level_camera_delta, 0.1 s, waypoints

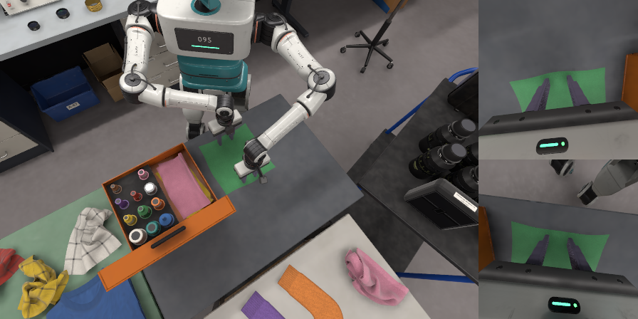R -16 985 507, 0 100 0, 86 0 51, 47. L 86 985 334, 0 100 -1, -86 0 -51, 45. Base. Camera 1849, 4 92 39, 100 -5 0

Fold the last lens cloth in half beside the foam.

R499502500500500500496 L500502500500500500499 B500500500
